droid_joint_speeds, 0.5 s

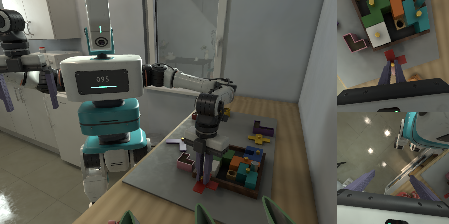R joints 130 55 -85 123 -49 107 -105, 285 -215 304, 0 0 -100, 0 100 0, 128. L joints 75 57 -69 97 82 -98 -12, 480 322 78, 1 -1 -100, 76 64 0, 13. Torso joints 392. Base. Camera 983 119 537, -91 16 -38, 18 98 -1

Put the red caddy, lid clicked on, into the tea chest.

[0.00, 0.00, 0.00, -0.01, 0.00, 0.00, 0.00, 0.00, -0.01, 0.57, 0.12, 0.56, 0.23, -0.06, -0.39, 1.00, -0.002, 0.000, 0.000, 0.000]
